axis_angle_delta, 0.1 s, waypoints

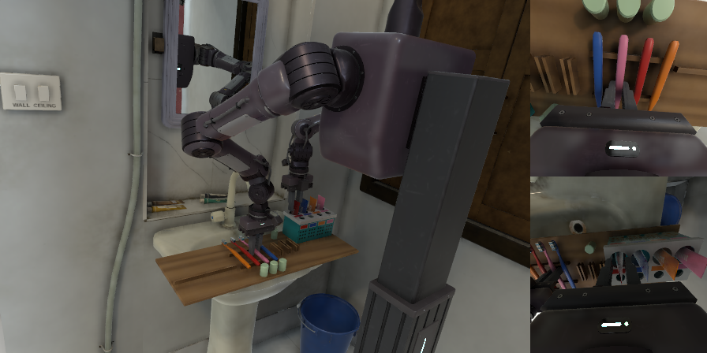R 442 -137 125, -3 -1 -100, -3 -100 1, 22. L 383 68 26, 0 0 -100, 2 100 0, 11. Base. Camera -432 693 623, 75 -58 -31, -58 -81 11

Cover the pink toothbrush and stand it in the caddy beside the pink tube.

right position: 0.0 -0.1 0.0; rotation: 0.23 -0.72 -0.65 0.1
left position: 0.0 0.0 0.0; rotation: -0.68 -0.30 -0.66 0.8; gripper: 0.0
base: 0.0 0.0 0.0
